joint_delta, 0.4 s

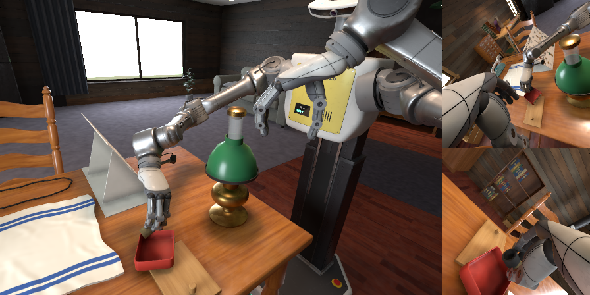R joints 52 35 -50 85 83 -47 -48, 730 -42 868, 29 20 -94, 7 97 23, 22, tips 15 31 134, 25 68 136, 6 69 135, -11 62 131. L joints 57 64 -20 131 89 -88 26, 538 192 1174, 0 0 -100, -66 75 0, 72, tips 11 -6 134, 25 -95 136, 6 -95 135, -11 -96 132. Torso joints 728. Base. Camera 914 454 1317, -57 -72 -40, -79 61 5

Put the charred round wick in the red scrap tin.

R515487475481487492406485t499526491i498482494m500491496r500498499 Lt500500500i500500500m500500500r500500500 B500500500
